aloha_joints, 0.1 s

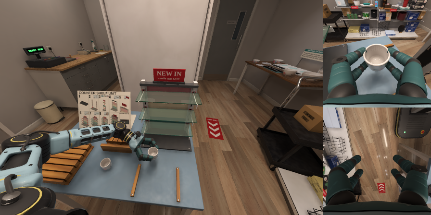R joints 97 133 -85 130 93 -101 -93, 201 -501 984, 0 0 -100, 0 100 0, 68, tips 19 -42 131, 19 42 131, -19 42 131, -19 -42 131. L joints 51 69 -79 93 150 -62 -16, 412 181 868, -8 -92 -39, -100 8 0, 43, tips 19 29 130, 19 -30 131, -19 -28 131, -19 26 131. Torso joints 675. Base. Head 20 36. Camera 134 30 1391, 76 28 -59, 34 -94 0
[0.889, 1.198, -1.378, 1.625, 2.613, -1.076, -0.285, 0.38, 0.019, 0.029, 0.130, 0.019, -0.030, 0.131, -0.019, -0.028, 0.131, -0.019, 0.026, 0.131, 1.685, 2.325, -1.477, 2.266, 1.626, -1.758, -1.626, 0.61, 0.019, -0.042, 0.131, 0.019, 0.042, 0.131, -0.019, 0.042, 0.131, -0.019, -0.042, 0.131, 0.675, 0.000, 0.000, 0.000, 0.350, 0.627]

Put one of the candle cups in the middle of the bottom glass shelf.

[0.820, 1.181, -1.378, 1.753, 2.622, -0.746, -0.215, 0.25, 0.019, 0.018, 0.128, 0.019, -0.010, 0.126, -0.019, -0.007, 0.125, -0.019, 0.007, 0.125, 1.685, 2.326, -1.477, 2.266, 1.626, -1.758, -1.626, 0.61, 0.019, -0.042, 0.131, 0.019, 0.043, 0.131, -0.019, 0.043, 0.131, -0.019, -0.043, 0.131, 0.675, 0.000, 0.000, 0.000, 0.349, 0.627]
